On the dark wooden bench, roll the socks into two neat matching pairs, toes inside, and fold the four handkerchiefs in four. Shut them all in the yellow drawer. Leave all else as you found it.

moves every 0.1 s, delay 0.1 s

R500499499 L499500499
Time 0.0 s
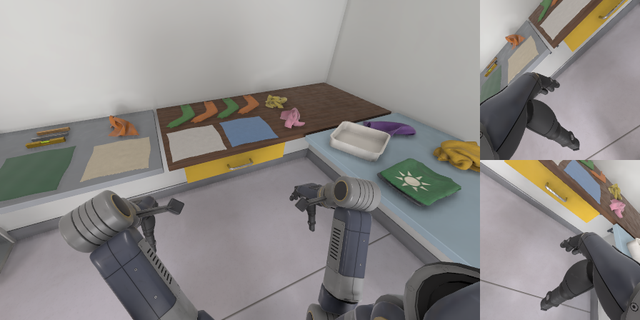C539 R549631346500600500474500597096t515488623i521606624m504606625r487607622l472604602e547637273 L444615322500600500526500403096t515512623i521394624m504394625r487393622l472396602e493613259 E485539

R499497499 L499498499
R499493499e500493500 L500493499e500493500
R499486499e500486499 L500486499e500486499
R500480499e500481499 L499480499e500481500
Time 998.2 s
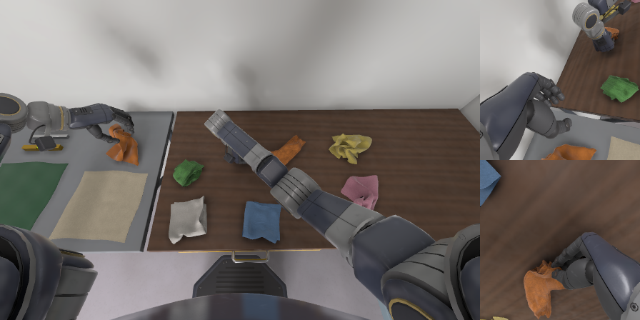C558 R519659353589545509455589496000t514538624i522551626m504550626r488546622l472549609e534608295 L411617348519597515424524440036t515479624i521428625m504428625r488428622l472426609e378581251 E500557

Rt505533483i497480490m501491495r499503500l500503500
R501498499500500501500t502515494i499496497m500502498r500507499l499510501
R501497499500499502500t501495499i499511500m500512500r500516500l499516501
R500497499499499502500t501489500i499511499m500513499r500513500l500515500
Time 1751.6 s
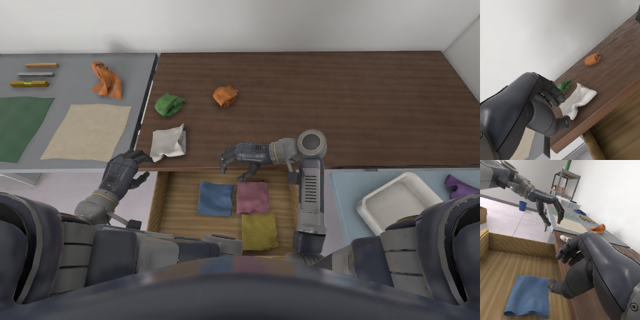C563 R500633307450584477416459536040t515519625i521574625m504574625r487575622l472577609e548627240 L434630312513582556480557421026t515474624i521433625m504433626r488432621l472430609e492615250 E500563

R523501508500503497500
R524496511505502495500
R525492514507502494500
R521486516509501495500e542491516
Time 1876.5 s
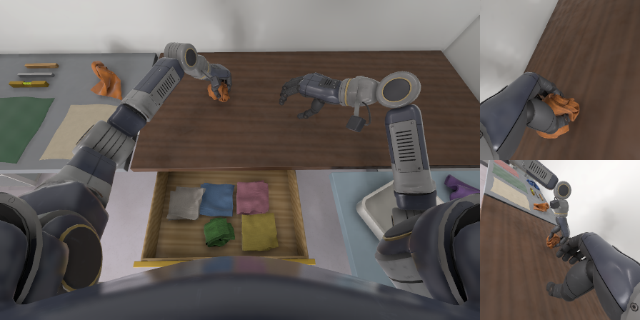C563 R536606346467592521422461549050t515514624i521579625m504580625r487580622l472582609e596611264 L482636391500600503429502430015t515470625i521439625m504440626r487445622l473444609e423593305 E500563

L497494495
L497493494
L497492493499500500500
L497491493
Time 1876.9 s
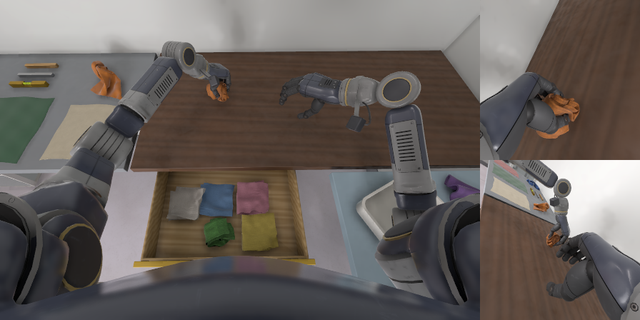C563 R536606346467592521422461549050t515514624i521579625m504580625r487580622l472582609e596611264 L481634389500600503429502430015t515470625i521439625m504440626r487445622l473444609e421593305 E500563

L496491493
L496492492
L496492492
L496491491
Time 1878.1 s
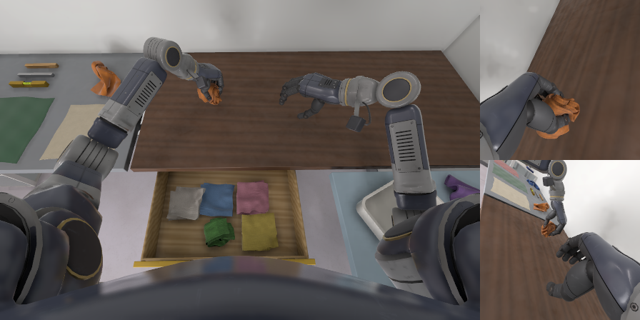C563 R536606346467592521422461549050t515514624i521579625m504580625r487580622l472582609e596611264 L475626376500600502427502432015t515470625i521439625m504440626r487445622l473444609e412597297 E500563

L491499479500506500500
L489500477500506500500
L488500475499507500500
L488499472499507500500
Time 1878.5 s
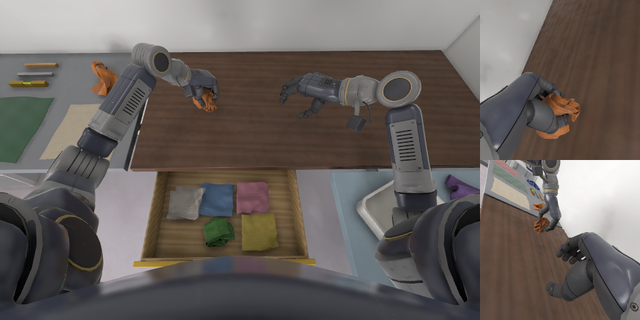C563 R536606346467592521422461549050t515514624i521579625m504580625r487580622l472582609e597610265 L470626367500600502421502439015t515470625i521439625m504440626r487445622l473444609e407600290 E500563

L487499470499507501500
L486500468499507501500
L486500466499508500500e489508476
L486500464499508500500e490508475
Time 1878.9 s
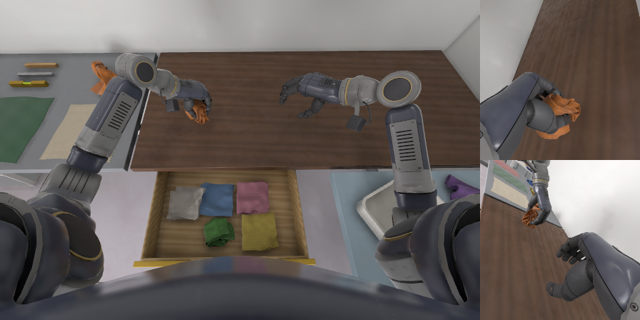C564 R542605346467592522423461550050t515514624i521579625m504580625r487580622l472582609e601609263 L471625355500600501414500449015t516470625i521439625m504440626r487445622l473444609e407603282 E500563

L486499463499508500500t500498500e492509474
L486499462499508500500e494509473
L487500461499508500500i500501500m500502500e496509472
L488500461499508500500t499497499i500502500r500501499l500501500
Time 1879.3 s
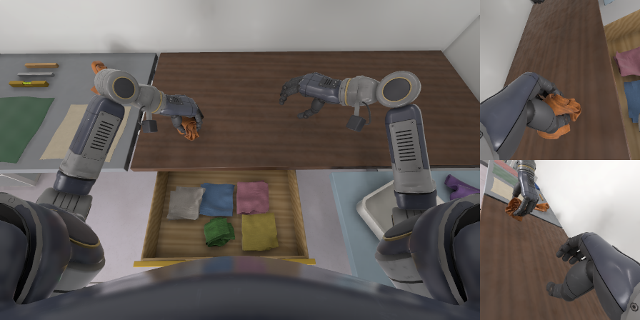C564 R542605346467592522423461550050t515514624i521579625m504580625r487580622l472582609e601609263 L464624339500600501408500460014t516469625i521439625m504440626r487445622l473444609e405608269 E500563

L489500461499509500500r500502499
L491500461499509501500m500502499r500502500
L493500461499509501500
L494501460499511500500e503506474
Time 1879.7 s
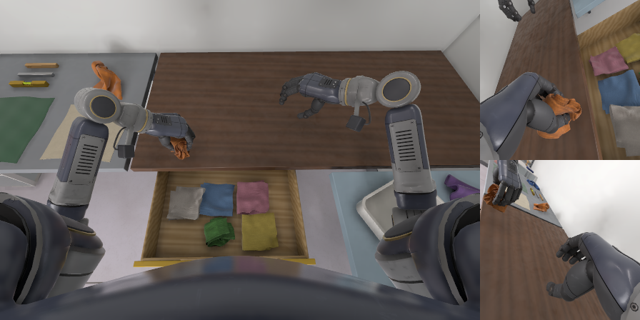C564 R542605346467592522423461550050t515514624i521579625m504580625r487580622l472582609e601609263 L460625322500600500404500472013t516469625i521440626m504441626r487447622l473445609e406612257 E500563

L495503458499512500500e503504471
L496506456499512500500e498499466
L496508454499512500500e491492461
L495510453499512501500e483481457
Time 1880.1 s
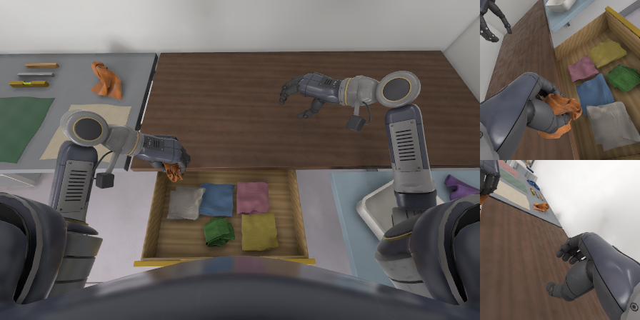C564 R542605346467592522423461550050t515514624i521579625m504580625r487580622l472582609e601609263 L457627303500600500401500490013t516469625i521440626m504442626r487447622l473445609e405612241 E500563

L496511454499512501500e474468458
L497512459499512500500e460449465
L497512464499510500500e451430476
L497513467499509500500e459430486
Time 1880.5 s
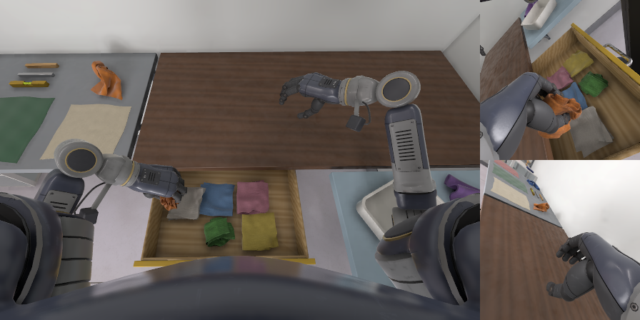C563 R542605346467592522423461550050t515514624i521579625m504580625r487580622l472582609e601609263 L456631285499600500400499508013t516469625i521440626m504442626r487447622l473445609e389591226 E500563

L497514468500510499500e475443493
L498514473500511499500e484460499
L499514478500510500500e490474505
L499514485500510500500e492485511
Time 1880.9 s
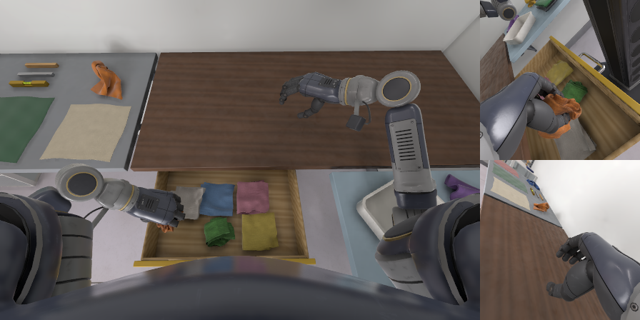C563 R542605346467592522423461550050t515514624i521579625m504580625r487580622l472582609e601609263 L455637272500600500403500523012t516469624i521440626m504442626r487447622l473445609e381572225 E500563

L499514491500509500500e493492514
L500513495500506500500e495497513
L500513497e496497511
L500513499e497499510
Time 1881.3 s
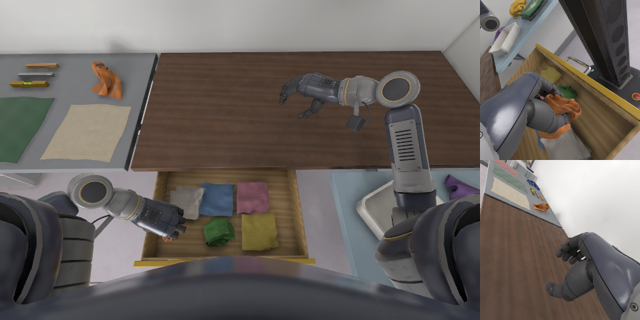C563 R542605346467592522423461550050t515514624i521579625m504580625r487580622l472582609e601610263 L454644269500600500406500533012t516469624i521440626m504442626r487447622l473445609e379570231 E500563

L500513500e498500510
L501513499e498500510
L500514499e498500510
L500514500e499503509
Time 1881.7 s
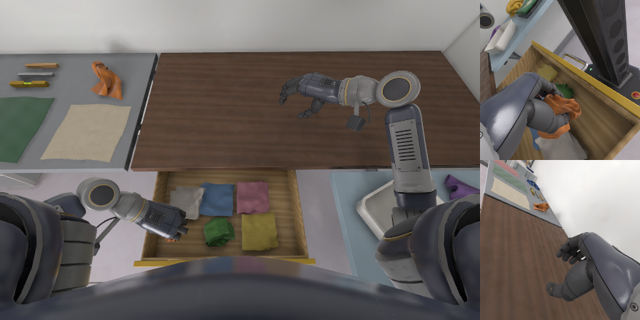C563 R542605346468592522423461550050t515514624i521579625m504580625r487580622l472582609e601609263 L454650269500600499406500533012t516469624i521440626m504442626r487447622l473445609e378570235 E500563

L500513499e501506505
L500512499e502508501
L500512499
L501512499
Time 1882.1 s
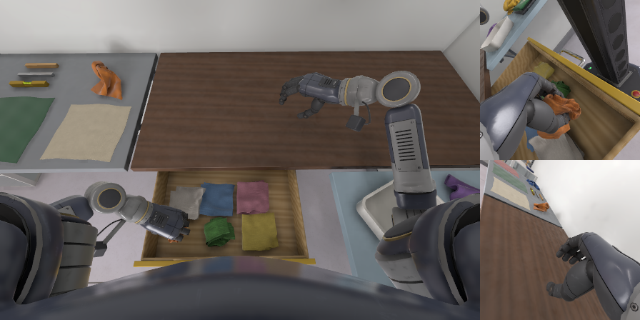C563 R542605346467592522423461550050t515514624i521579625m504580625r487580622l472582609e601609263 L454656269500600500406500533012t516469624i521440626m504442626r487447622l473445609e379572236 E500563

L500512499
L500511499
L500510500
L500510499
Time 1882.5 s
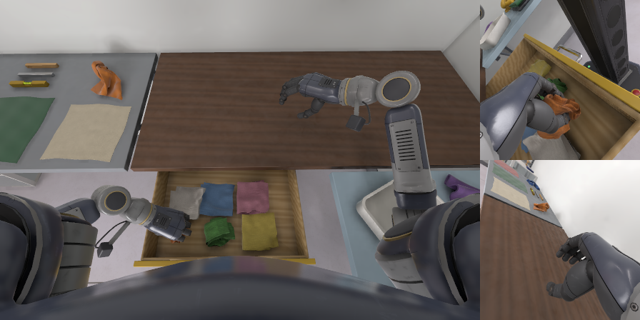C563 R542605346468592522423461550050t515514624i521579625m504580625r487580622l472582609e601609263 L454661269500600500406500533012t516469624i521440626m504442626r487447622l473445609e379576237 E500563

L500510499
L501510499
L500510499
L500507499
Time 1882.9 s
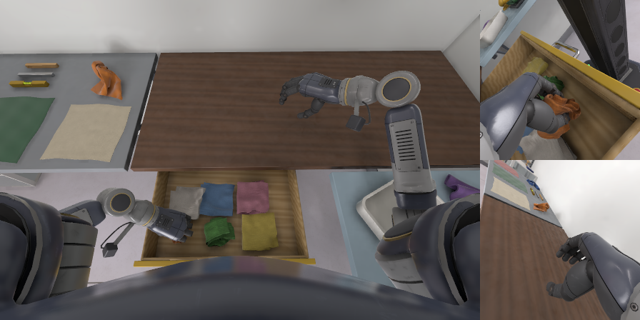C563 R542605346468592522423461550050t515514624i521579625m504580625r487580622l472582609e601609263 L454666269500600499406500533012t516469624i521440626m504442626r487447622l473445609e380578237 E500563

hold
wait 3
L500500500
hold
hold
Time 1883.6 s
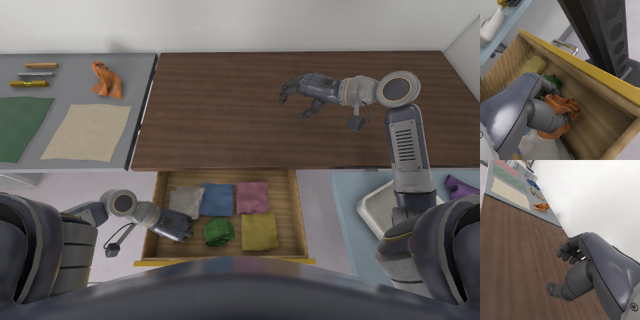C563 R542605346467592522423461550050t515514624i521579625m504580625r487580622l472582609e601609263 L454667269500600500406500533012t516469624i521440626m504442626r487447622l473445609e380579238 E500563

hold
hold
hold
hold
L500500500
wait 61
L501501499
L501502499
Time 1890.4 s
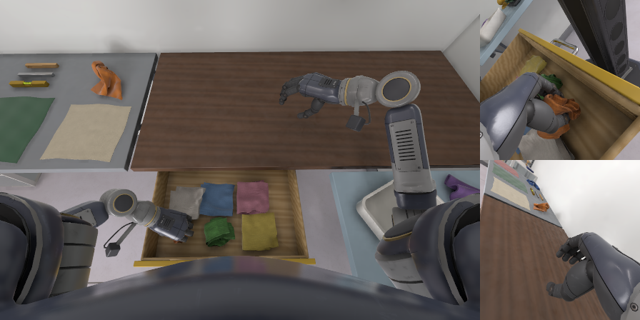C563 R542605346467592522423461550050t515514624i521579625m504580625r487580622l472582609e601609263 L454668269500600500406500533012t516469624i521440626m504442626r487447622l473445609e381579238 E500563

L500504498
L500505498
L500506498
L500507498
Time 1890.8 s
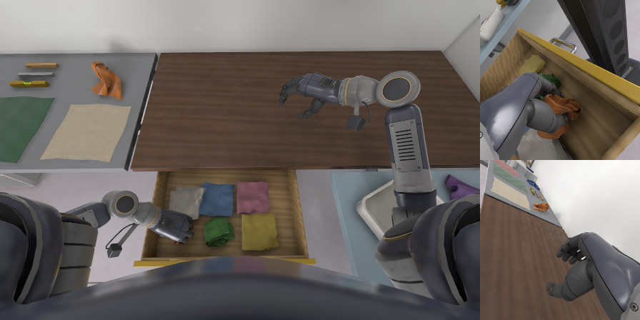C563 R542605346467592522423461550050t515514624i521579625m504580625r487580622l472582609e601609263 L454670269500600500406500533012t516469624i521440626m504442626r487447622l473445609e381580238 E500563

L500507498
L501508498501501500500
L501508498e503507497
L500507498e505508494
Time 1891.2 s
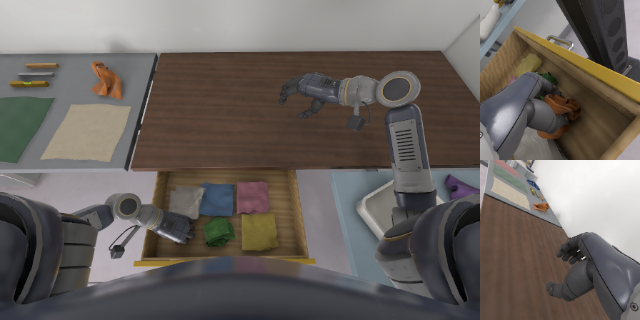C563 R542605346468592522423461550050t515514624i521579625m504580625r487580622l472582609e601609263 L454673268500600500406499534012t516469624i521440626m504442626r487447622l473445609e382583237 E500563

L500506498e505508492
L500505498e505507493
L500504498e504506493
L501503498e504505495
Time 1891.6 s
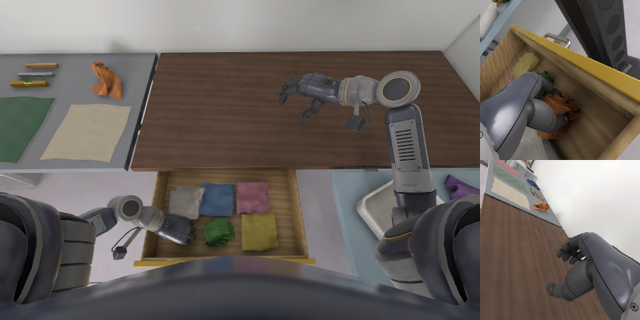C563 R542605346467592522423461550050t515514624i521579625m504580625r487580622l472582609e601609263 L454676268500600500406500534012t516468624i521440626m504442626r487447622l473445609e384586234 E500563

L500502499
hold
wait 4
Lt499499500i499500500m500499500r500499500l499499500
L499499499t499510502i500488502m500487502r499485503l497486502
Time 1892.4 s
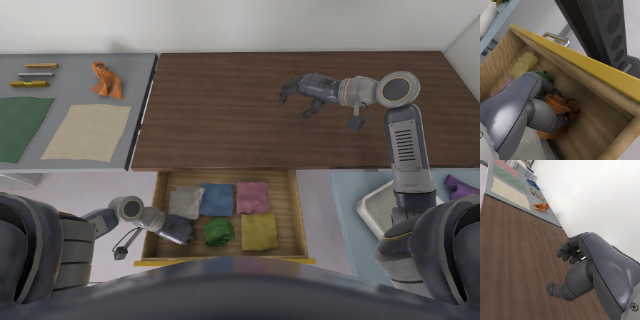C563 R542605346467592522423461550050t515514624i521579625m504580625r487580622l472582609e601609263 L454676268500600500406499534013t516469625i521440626m504441626r487447622l472445609e385586233 E500563

Lt499527502i500471502m500470502r500470503l498468500
L499499499500499499500t500534499i500468500m500466500r500461500l500464497
L499499499t500526498i500474498m500477499r501472498
L498499499m500487498l502488496
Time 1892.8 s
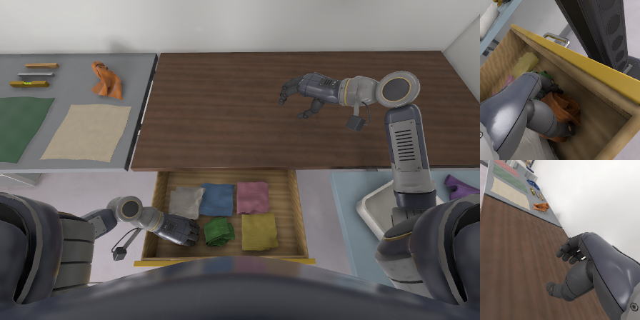C563 R542605346467592522423461550050t515514624i521579625m504580625r487580622l472582609e601609263 L454676267500600500406500533079t515501625i521406627m504407627r487408624l471407608e384586232 E500563

L499499499r501492498l501493497
Li500499499
Lr500497499
hold
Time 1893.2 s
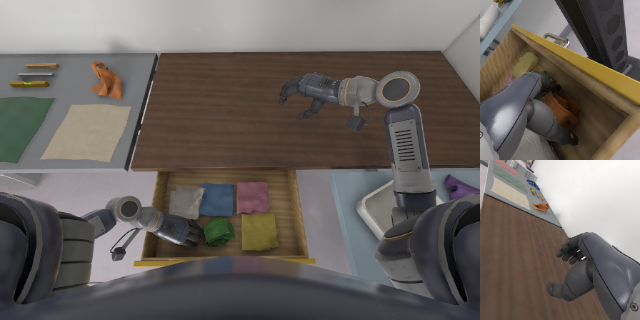C563 R542605346467592522423461550050t515514624i521579625m504580625r487580622l472582609e601609263 L454676267500600500406500533090t515506625i521401626m504401626r488400622l472400605e384586232 E500563

hold
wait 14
L500498499
L500496499e496495507
L500495499e495493509
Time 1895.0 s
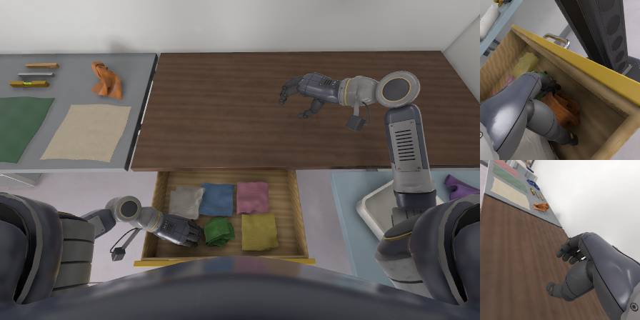C563 R542605346467592522423461550050t515514624i521579625m504580625r487580622l472582609e601610263 L454675267500600500406500533090t515506625i521401625m504401626r488400622l472400605e384585233 E500563

L500495500e496494506
L500495500
L500494499
L500492499e497494504
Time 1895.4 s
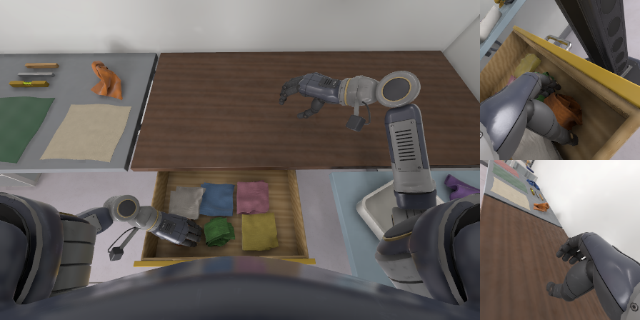C563 R542605346467592522423461550050t515514624i521579625m504580625r487580622l472582609e601609263 L454673267500600500406500533090t515506625i521401625m504401626r488400622l472400605e382582234 E500563

L500491499e496492508
L500491499e495490509
L500490499500500500500e495489508
L500489499
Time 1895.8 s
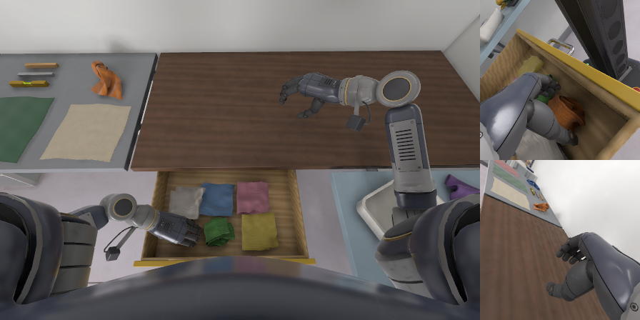C563 R542605346467592522423461550050t515514624i521579625m504580625r487580622l472582609e601609263 L454669267500600500406500533090t515506625i521401625m504401626r488400622l472400605e380577238 E500563

L500487499
L499486499
L499485499
L499485500
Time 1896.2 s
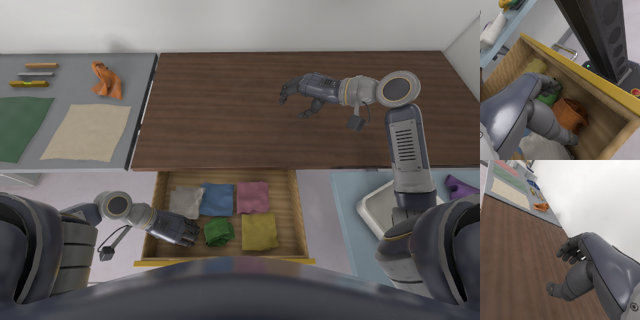C563 R542605346467592522423461550050t515514624i521579625m504580625r487580622l472582609e601609263 L453663267500600500406500533090t515506625i521401625m504401626r488400622l472400605e379573237 E500563

L500484500
L498483500500499500500
L496483501499497499500
L493483502499496498500
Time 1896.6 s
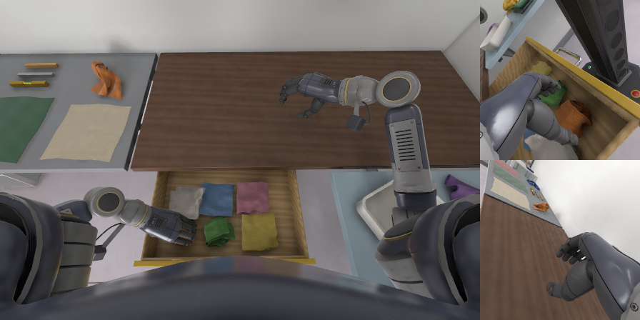C563 R542605346467592522423461550050t515514624i521579625m504580625r487580622l472582609e601609263 L452655268501600499405501531090t515506625i521401625m504401626r488400622l472400605e378568235 E500563

L489482505500496498500e498480493
L486482506500496498500e497475497
L484483508500495498500e499478494
L483484509499495498500
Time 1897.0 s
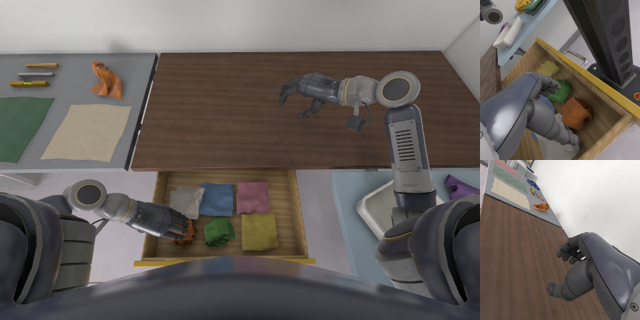C563 R542605346467592522423461550050t515514624i521579625m504580625r487580622l472582609e601609263 L447648271504600499403504525090t515506625i521401625m504401626r488400622l472400605e377559231 E500563

L483485509499496498500
L483486509500497498500
L483487509500497499500
L485488508500497499500
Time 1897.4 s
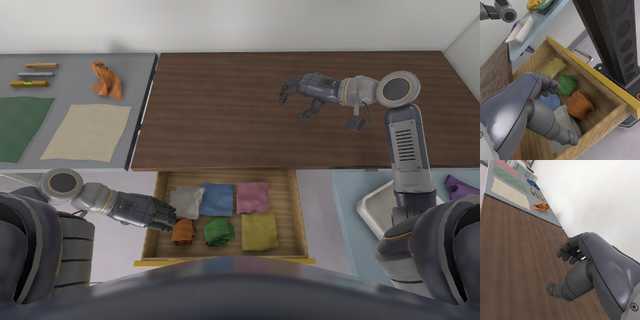C563 R542605346467592522423461550050t515514624i521579625m504580625r487580622l472582609e601609263 L439641275507600498402507519090t515506625i521401625m504401626r488400622l472400605e378555227 E500563

L486489507500497499500
L488490506500498499500
L489491505500498499500e500494500
L490492505500498499500
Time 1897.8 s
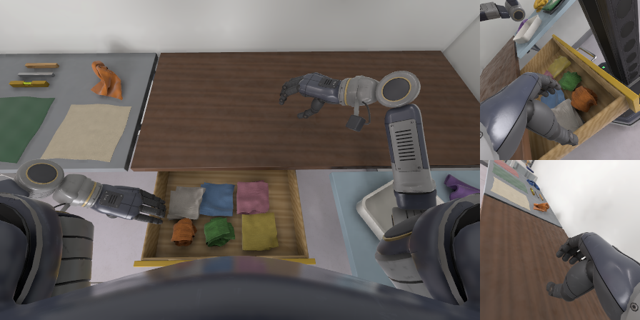C563 R542605346467592522423461550050t515514624i521579625m504580625r487580622l472582609e601609263 L434637279509600499402509516090t515506625i521401625m504401626r488400622l472400605e379553225 E500563

L491493505
L494495503500499500500
hold
hold
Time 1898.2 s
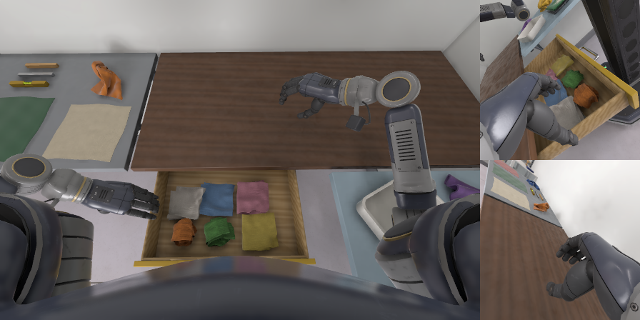C563 R542605346468592522423461550050t515514624i521579625m504580625r487580622l472582609e601609263 L431635280510600499401510514090t515506625i521401625m504401626r488400622l472400605e379552224 E500563

hold
L501500499
hold
L501501499
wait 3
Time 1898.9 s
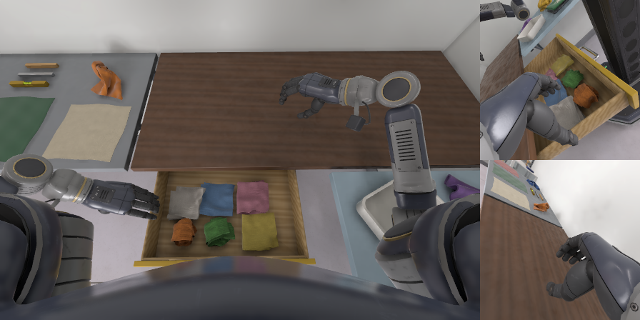C563 R542605346468592522423461550050t515514624i521579625m504580625r487580622l472582609e601609263 L431635280510600499401510514090t515506625i521401625m504401626r488400622l472400605e379552224 E500563

B497500500
B490500500
B478500500
B466500500
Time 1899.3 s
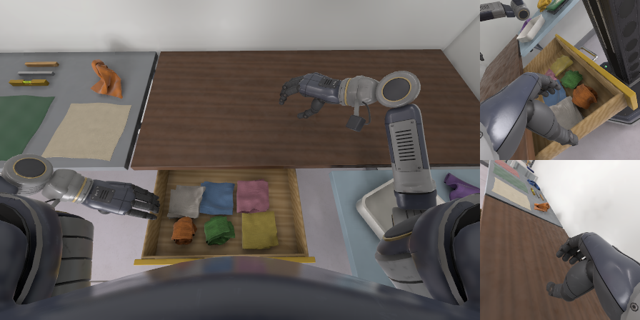C564 R542605343468592521423461551050t515514624i521579625m504580625r487580622l472582609e601609259 L431635277510600498401510514090t515506625i521401625m504401626r488400622l472400605e379552220 E500563

B456500500
B449500500
B442500500
B438500500
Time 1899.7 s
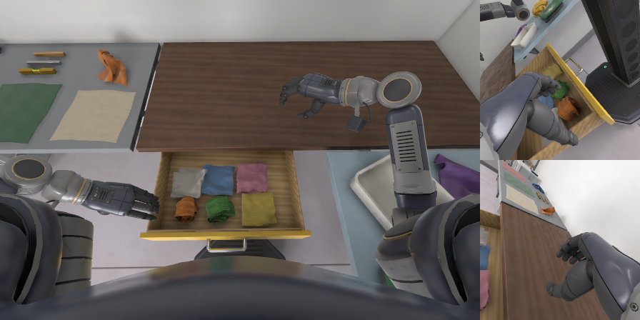C563 R535609337467592521422461550050t515514624i521579625m504580625r487580622l472582609e595613255 L425639270510600499401510513090t515506625i521401625m504401626r488400622l472400605e373556214 E500563

B436500500
B436500500
B437500500
B441500500
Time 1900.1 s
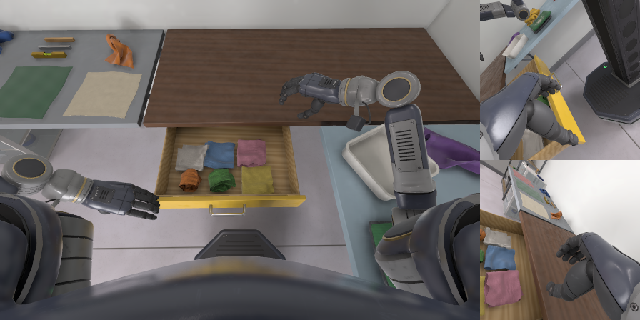C564 R539608339467592521422461550050t515514624i521579625m504580625r487580622l472582609e599612257 L429638272510600499401510513090t515506625i521401625m504401626r488400622l472400605e377555216 E500563

B446500500
B454500500
B464500500
B474500500
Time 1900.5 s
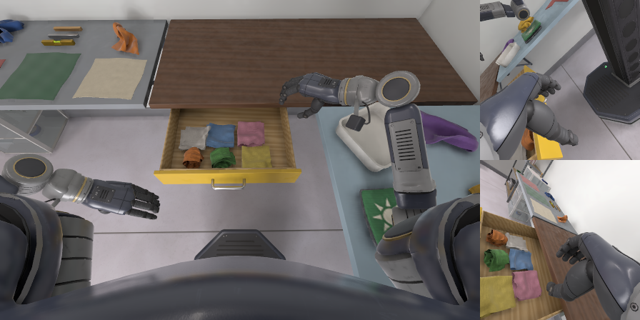C564 R543610342467592522422461549050t515514624i521579625m504580625r487580622l472582609e603615261 L433640275510600499401510513090t515506625i521401625m504401626r488400622l472400605e381558219 E500563

B485500500
hold
hold
B500500500
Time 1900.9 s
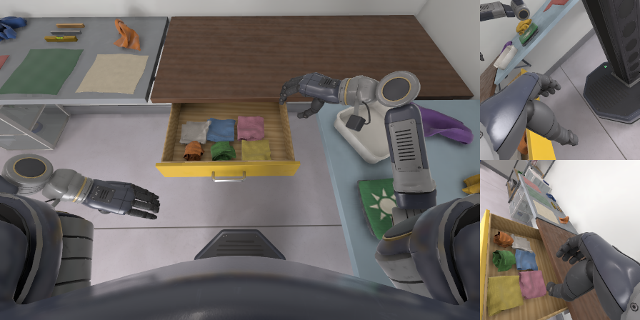C563 R539609349467592521422461549050t515514624i521579625m504580625r487580622l472582609e599614267 L429639281510600499401510513090t515506625i521401625m504401626r488400622l472400605e377556225 E500563

L501500500
L502499499501501500500
L505500502502502500500e499507502
L508501507502503500500e499515506
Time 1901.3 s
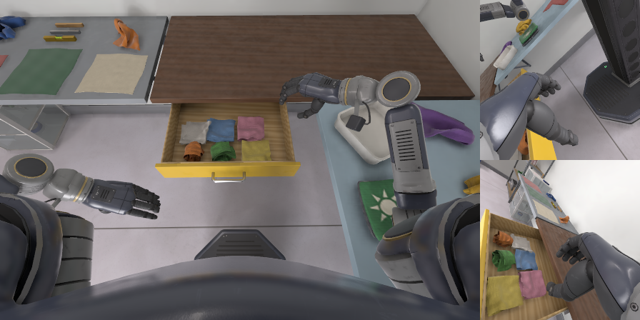C563 R537607345468592522423461550050t515514624i521579625m504580625r487580622l472582609e596612262 L427638280510600500402510516090t515506625i521401625m504401626r488400622l472400605e373556225 E500563

L510501510502503500500e499519506
L512501513503503500500e499521508
L515500515504504500500e500526510
L517500517505505501500e501529512
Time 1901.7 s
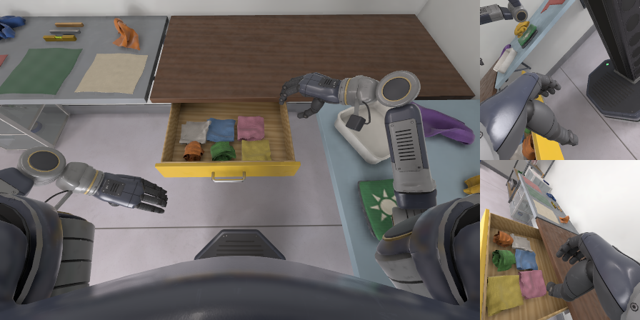C564 R537607346468592522423461551050t515514624i521579625m504580625r487580622l472582609e596612263 L432638286510599503403509521090t515506625i521401625m504401626r488400622l472400605e373565228 E500563

L519500519506504501500e503532514
L522499521506503501500e505535515
L523498523506501501500e509539517
L524497525507500501500e513541517
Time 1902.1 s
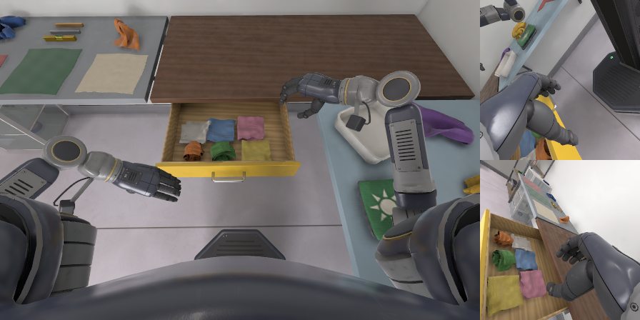C563 R537607346468592522423461550050t515514624i521579625m504580625r487580622l472582609e596612263 L441638296509599512404505526090t515506625i521401625m504401626r488400622l472400605e375581235 E500563

L526495526508499500500e517542518
L526493526507497500500e520542518
L526492526507494499500e525542518
L526492525506492499500e530541516
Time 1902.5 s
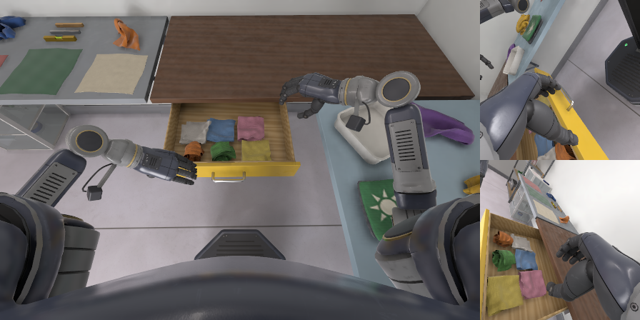C564 R537608346468592522423461550050t515514624i521579625m504580625r487580622l472582609e596612263 L453636309508597522403503522090t515506625i521401625m504401626r488400622l472400605e384599243 E500563

L525491523505490498500e534540515
L524491521503488497500e538537512
L522491519502486496500e541534510
L520492516500484496500e544531507
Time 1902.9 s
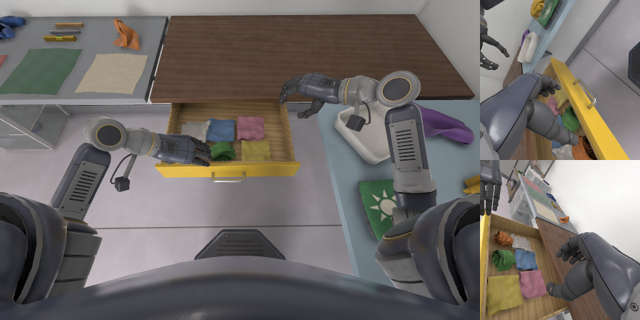C564 R537607345468592522423461550050t515514624i521579625m504580625r487580622l472582609e596612262 L463632319508596528400507504090t515506625i521401625m504401626r488400622l472400605e401616248 E500563

L517495513497483496500e546528504
L515497509495483495500e546523501
L513499505494482494500e546519497
L512502502492482494500e545515494
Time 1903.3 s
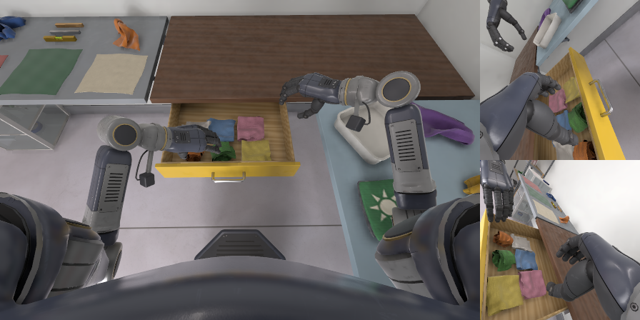C564 R536608345468592522423461550050t515514624i521579625m504580625r487580622l472582609e595612262 L470631323508597523404513477090t515506625i521401625m504401626r488400622l472400605e421626248 E500563

L510505498490483495500e543511493
L509507495489483496500e541507491
L508508492489484496500e538505489
L507509489488485496500
